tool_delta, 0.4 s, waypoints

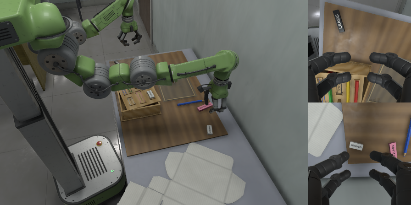R 263 776 675, 0 100 0, -23 0 97, 33, tips 18 -24 147, 18 25 146, -18 25 146, -18 -24 146. L -140 775 1163, 0 100 0, 91 0 42, 27, tips 19 22 131, 18 -21 131, -18 -21 131, -18 21 131. Base. Camera 964, 0 74 67, 100 0 0

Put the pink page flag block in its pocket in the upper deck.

R500500500500500500499t500500500i500500500m500500500r500501500 L500500500t500500500i500500500m500500500r500500500 B494464610
